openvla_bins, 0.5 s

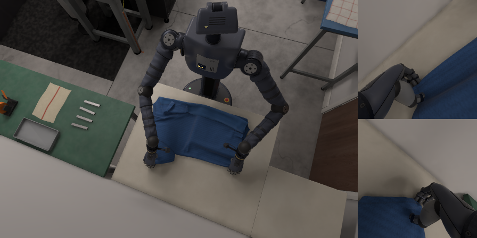R -162 283 1371, 8 26 96, -34 91 -21, 34, tips 15 20 124, 21 69 125, 4 68 125, -13 69 122, -27 73 109. L 340 306 1325, 7 26 96, 34 -91 23, 27, tips 15 -24 124, 21 -66 125, 4 -66 125, -13 -64 121, -28 -66 109. Base. Camera 2196, -8 -26 -96

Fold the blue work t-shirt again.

130 123 128 128 128 128 52 128 131 129 128 123 128 128 122 128 128 120 128 128 122 128 130 124 128 128 128 128 33 127 123 127 128 133 128 128 134 128 128 134 128 128 134 128 128 128 128
